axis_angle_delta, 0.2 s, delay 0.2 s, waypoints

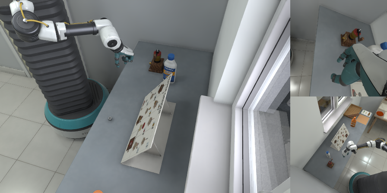R 343 -445 156, -18 1 -98, 88 46 -16, 22, tips 15 21 125, 15 73 126, 6 43 74, -10 40 66, -22 39 59. Base. Camera 184 -1305 873, 21 63 -75, 94 -33 -2

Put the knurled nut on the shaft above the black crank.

position: -0.8 -1.4 -1.5; rotation: -0.07 0.18 -0.98 18.4; gripper: 1.1; thumb: 0.1 0.5 -0.2; index: 0.1 -0.7 -0.2; middle: 0.0 0.0 -0.1; ring: 0.0 0.0 0.0; little: 0.0 0.0 0.0
base: 0.0 0.0 0.0
